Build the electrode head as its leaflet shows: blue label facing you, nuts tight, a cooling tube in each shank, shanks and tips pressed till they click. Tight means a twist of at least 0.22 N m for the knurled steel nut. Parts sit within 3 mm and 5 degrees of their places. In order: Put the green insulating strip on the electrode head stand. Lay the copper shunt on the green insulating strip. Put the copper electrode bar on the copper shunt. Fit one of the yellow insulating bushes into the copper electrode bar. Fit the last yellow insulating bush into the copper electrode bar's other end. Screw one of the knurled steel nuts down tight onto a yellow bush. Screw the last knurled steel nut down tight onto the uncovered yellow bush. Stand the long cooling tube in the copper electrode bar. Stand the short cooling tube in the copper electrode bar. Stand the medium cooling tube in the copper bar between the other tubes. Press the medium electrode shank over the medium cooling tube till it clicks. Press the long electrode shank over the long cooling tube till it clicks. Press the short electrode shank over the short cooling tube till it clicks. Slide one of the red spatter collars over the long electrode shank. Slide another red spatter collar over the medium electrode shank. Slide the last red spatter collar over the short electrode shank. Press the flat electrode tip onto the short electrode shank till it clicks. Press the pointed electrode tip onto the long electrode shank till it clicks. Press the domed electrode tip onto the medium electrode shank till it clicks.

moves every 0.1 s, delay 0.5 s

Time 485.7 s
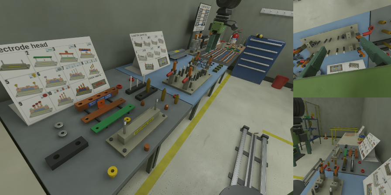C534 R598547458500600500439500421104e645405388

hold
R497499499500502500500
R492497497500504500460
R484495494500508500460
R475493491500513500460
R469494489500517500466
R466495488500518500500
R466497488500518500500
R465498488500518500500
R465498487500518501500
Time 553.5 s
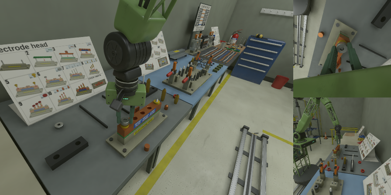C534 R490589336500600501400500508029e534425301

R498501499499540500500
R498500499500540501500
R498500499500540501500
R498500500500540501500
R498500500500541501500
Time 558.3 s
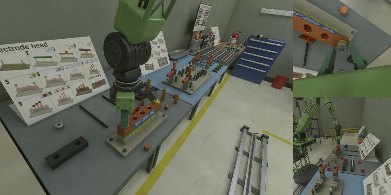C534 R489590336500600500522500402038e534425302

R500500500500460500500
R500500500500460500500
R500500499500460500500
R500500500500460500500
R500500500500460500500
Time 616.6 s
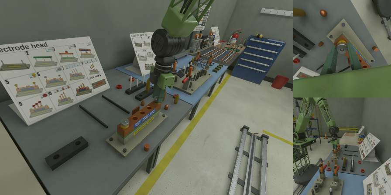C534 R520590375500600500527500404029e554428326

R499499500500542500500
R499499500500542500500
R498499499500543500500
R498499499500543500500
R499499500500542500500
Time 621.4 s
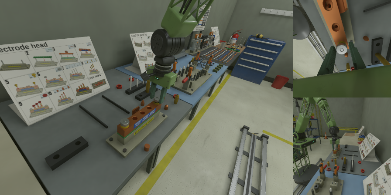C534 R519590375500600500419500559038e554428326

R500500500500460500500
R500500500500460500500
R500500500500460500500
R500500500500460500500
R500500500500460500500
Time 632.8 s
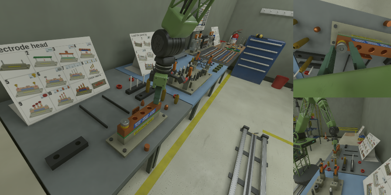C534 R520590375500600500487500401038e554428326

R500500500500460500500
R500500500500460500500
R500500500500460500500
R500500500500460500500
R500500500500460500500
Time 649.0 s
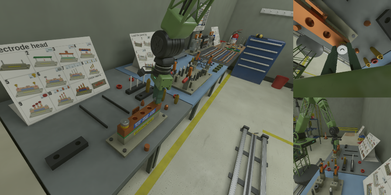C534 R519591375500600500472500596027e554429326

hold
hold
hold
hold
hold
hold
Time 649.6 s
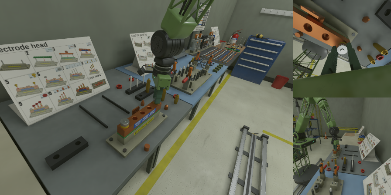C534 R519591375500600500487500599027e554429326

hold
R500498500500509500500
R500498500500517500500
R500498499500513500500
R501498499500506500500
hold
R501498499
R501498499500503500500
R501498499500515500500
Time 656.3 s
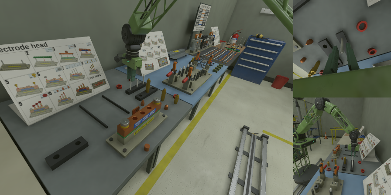C534 R487595426500600500433500575022e539461351

R500496500
R500488500
R500477499
R501467498
R503465492500499500500
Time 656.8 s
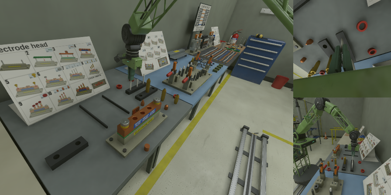C534 R487595426500600500433500575007e539461351

R507471484500498500500
R511480473500498500500
R516486462500497500500
R519488455500496500500
R521490452499496500500
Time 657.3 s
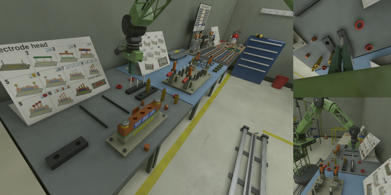C534 R487584426500600500433500574007e540456348

R521490451499496500500
R520490451499496500500
R520490451499496499500
R521490452499496499500
R520490453500496500500
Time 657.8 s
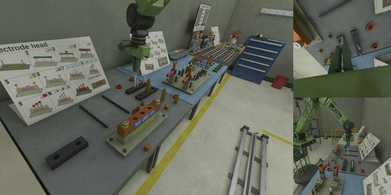C534 R496575405500600501429499570007e548437333

R519490455500496500500
R516494462499497499500
R512500471499498499500
R507506482
R504509491
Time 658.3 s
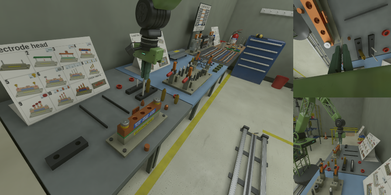C534 R505570381500600500424500565007e553424319

R502508497
R500505500
hold
hold
hold
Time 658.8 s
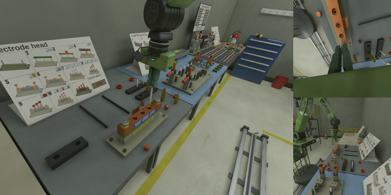C534 R511569365500600500421500562007e558416309

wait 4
R500502500
R500505500
R500508500
R500510500
R500510500
R500509500
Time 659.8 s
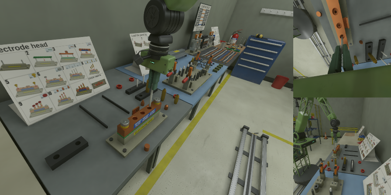C534 R512572364500600500421500562007e557417310

R500507500
R500506500
R500506500
R500506500
R500506500
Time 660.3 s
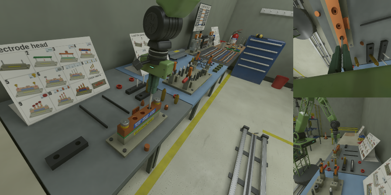C534 R512576364500600500421500562007e555419312

R500506500
hold
hold
hold
hold
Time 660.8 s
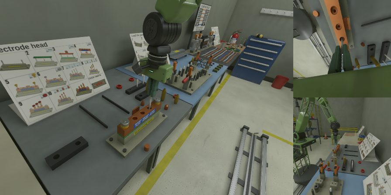C534 R512579364500600500421500562007e554421314

R500501500500500500510
hold
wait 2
R500496500
R500488500
R500479502
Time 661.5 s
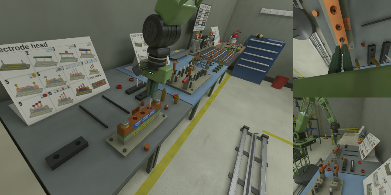C534 R512580364500600500421500562012e553422314

R499473504
R498475509
R496485516
R493497528500499500505
R491508539
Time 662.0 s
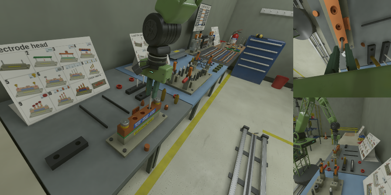C534 R512578364500600500421500562017e554420313

R490514546
R489516549
R489515550
R489516550
R489516550
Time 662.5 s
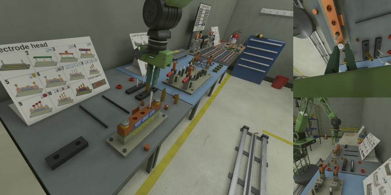C534 R510569374500600500421500561021e556421316

R489516550
R490516549
R489516549
R489515549
R489515548
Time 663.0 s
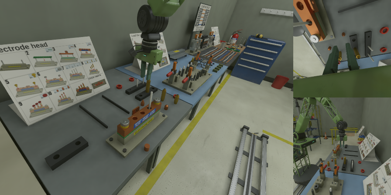C534 R504578401500600500421501561022e551436334

R490516541
R492516531
R496515520
R498514510
R499510504
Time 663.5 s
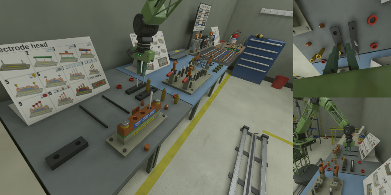C534 R499586427500600499421501561022e547454351

hold
R500501500
hold
hold
R500503497
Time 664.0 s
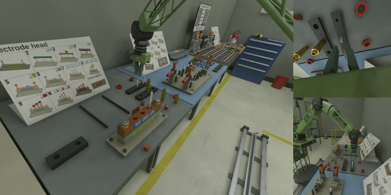C534 R497593439500600500421500561022e545464358

R500506495
R499513496
R499519498
R500520500
R500517500
R500512500
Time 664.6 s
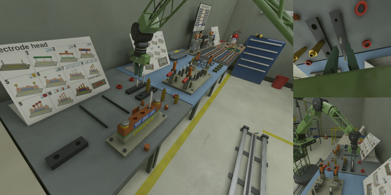C534 R497595439500600500421500561022e545465358

R500509500
hold
R500501500
R500501500500500500478
hold
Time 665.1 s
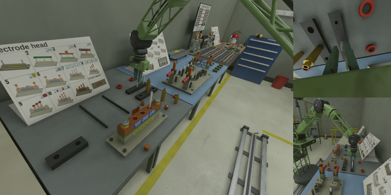C534 R496604438500600500421500561022e543470360

hold
hold
hold
hold
R500498500
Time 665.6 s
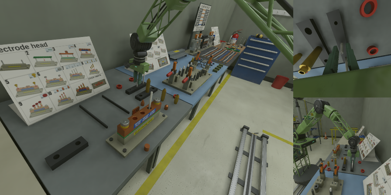C534 R496606438500600500421500561018e543470361

R500492500
R500483499
R500471498
R500464495
R501467487
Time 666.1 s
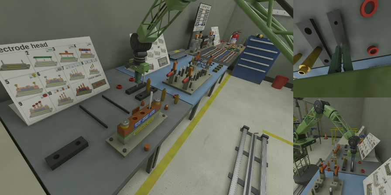C534 R496605438500600500421500561007e543470361

R501477478
R501485465
R502490454
R502492447
R502493446
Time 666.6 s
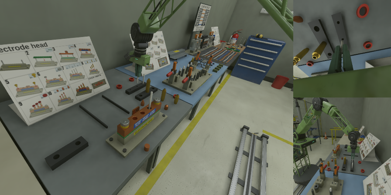C534 R496591435500600500421500561007e545461355

R502493446
R502492446
R502492447
R502493446
R502493446
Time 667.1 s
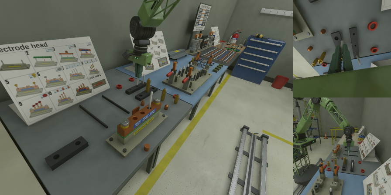C534 R497586411500600501421500561007e546445340

R502492446
R502492446499500500500
R502493447
R502493449
R502494453
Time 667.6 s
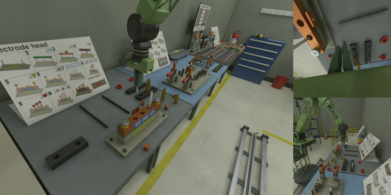C534 R497582385500600501421500561007e546434327

R501498463
R501503474
R500508486
R500510493
R500508498
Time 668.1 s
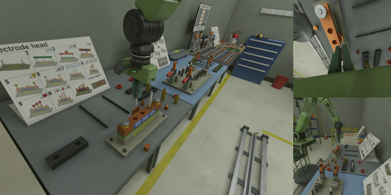C534 R498578355500600500421500561007e546421307

hold
hold
hold
hold
hold
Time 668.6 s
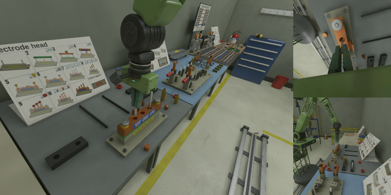C534 R498581347500600500421500561007e544421304

R499502500
R499505500
R499508500
R500509500
R500509500
R500509500
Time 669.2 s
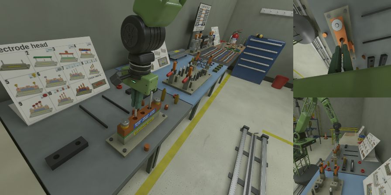C534 R498581347500600500421500561007e544421304

R500508500
R500506500
R500506500
R500507500
R500507500
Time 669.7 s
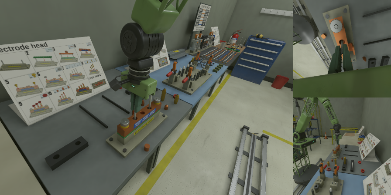C534 R498586347500600500421500561007e541424307

R500505500
R500503500
hold
hold
R500500500500500500510
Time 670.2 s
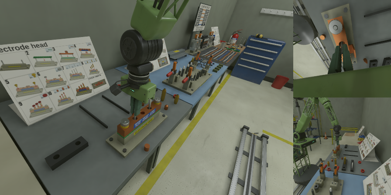C534 R498589347500600500421500561007e539425308

hold
hold
hold
R500499500
R500492500
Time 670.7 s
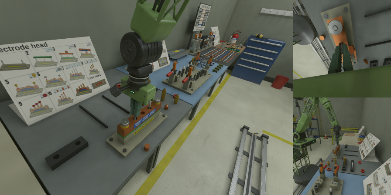C534 R498590347500600500421500561009e539426309

R500484500
R500474502
R500469506
R501474514
R501485524500500500505
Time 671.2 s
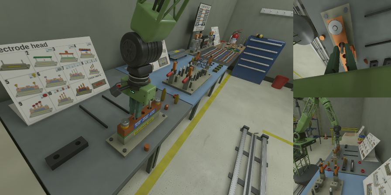C534 R498590347500600500421500561017e539426309

R502496537
R503501547
R503505553
R503506554
R503505554
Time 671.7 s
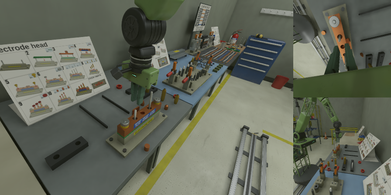C534 R498577351500600500421500561017e546420304

R503505553
R503505554
R503505554
R503505554
R503505553
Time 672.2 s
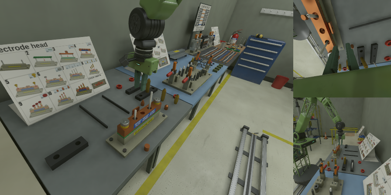C534 R500578377500600499421500561022e548426318

R503506554
R502506554
R503505554
R503505553
R503505552
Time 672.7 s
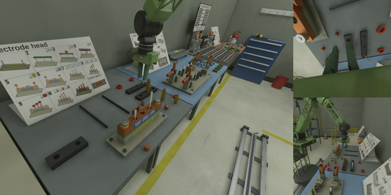C534 R503581409500600499421501561022e550440338

R502506548
R502507538
R502509528
R501512515
R500512507
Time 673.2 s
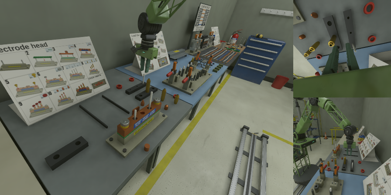C534 R505583435500600499421501561022e551452351

R500507502
hold
hold
hold
R499508499
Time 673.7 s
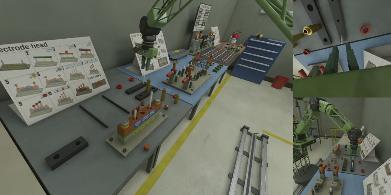C534 R506589451500600500421500561022e552466363

R500515498
R500522498
R500523499
R500519500
R500513500
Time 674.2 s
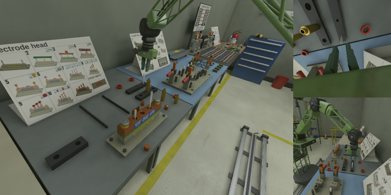C534 R506590451500600500421500561022e552467363

R500505499
hold
hold
R500500501500500500478
hold
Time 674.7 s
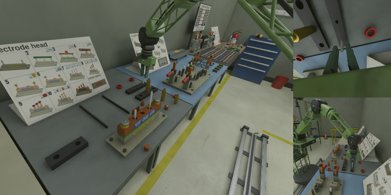C534 R506600450500600500421500561022e550472366

R500500500
hold
hold
hold
R500499500
R500492500
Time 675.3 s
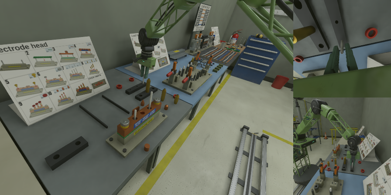C534 R506601450500600500421500561008e550472366

R500482500
R500469498
R501463495
R501467487
R500477477
R499486464
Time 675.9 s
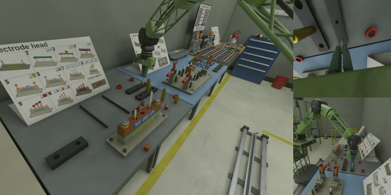C534 R506600450500600500421500561007e550471366

R500490452
R501491446
R501493445
R500493445
R500493444
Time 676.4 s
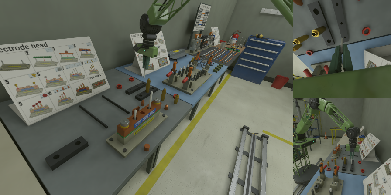C534 R506584445500600500421500561007e552459358

R501493444
R501493445
R501493445
R500493445
R500493445
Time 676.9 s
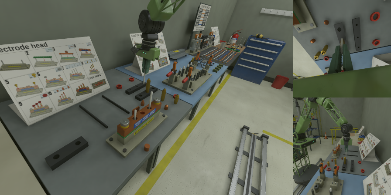C534 R505579414500600500421500561007e552439338

R500493445
R501493446
R500494450
R500498461
R500503472
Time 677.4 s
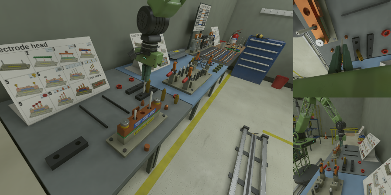C534 R505576384500600500421500561007e552425320

R501508485
R500510493
R500508498
hold
R500500500
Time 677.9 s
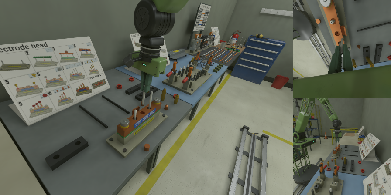C534 R505573359500600500421500561007e552418307

hold
hold
hold
R500502500
R500505500
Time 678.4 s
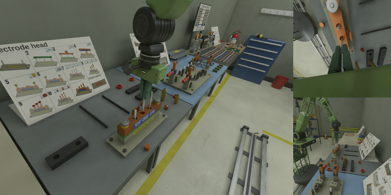C534 R505577356500600500421500561007e550419307

R500508500
R500509500
R500509500
R500509500
R500508500
R500507500
